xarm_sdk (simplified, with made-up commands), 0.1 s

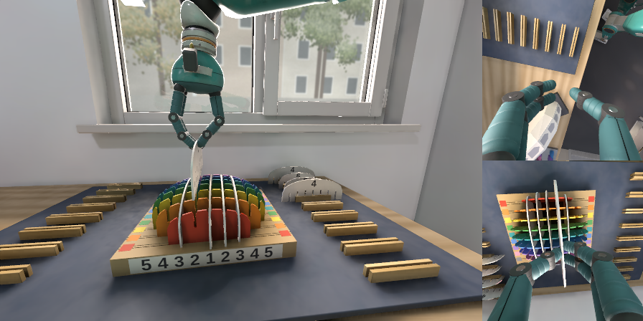R 492 169 191, -3 7 -100, -34 94 8, 0, tips 0 -8 145, 12 7 147, -12 8 146. L 243 477 259, 5 2 -100, -90 -44 -6, 20, tips 0 19 145, 12 -18 147, -12 -18 147. Base. Head 12 12. Camera 189 19 219, 96 20 -21, 21 -98 0
right.set_servo_cartesian([492.1, 169.4, 190.5, 175.5, -0.3, -160.3])
right.set_gripper_position(0)
right.move_thumb(0.0, -8.2, 144.9)
right.move_index(11.5, 7.1, 146.6)
right.move_middle(-11.5, 7.7, 146.3)
left.set_servo_cartesian([243.5, 476.9, 258.7, -176.7, -0.2, -63.8])
left.set_gripper_position(135)
left.move_thumb(0.0, 19.2, 145.3)
left.move_index(11.5, -17.9, 146.6)
left.move_middle(-11.5, -17.9, 146.9)
base.move(0.0, 0.0, 0.0)
head.move(11.8, 11.9)

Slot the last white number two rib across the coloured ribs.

right.set_servo_cartesian([494.4, 168.0, 188.5, 174.6, -0.8, -161.6])
right.move_thumb(0.0, -1.2, 141.2)
right.move_index(11.5, 0.4, 143.8)
right.move_middle(-11.5, 2.0, 144.2)
left.set_servo_cartesian([243.5, 476.7, 258.8, -176.7, -0.2, -63.8])
left.move_thumb(0.0, 19.3, 145.2)
left.move_index(11.5, -18.0, 146.5)
left.move_middle(-11.5, -18.1, 146.8)
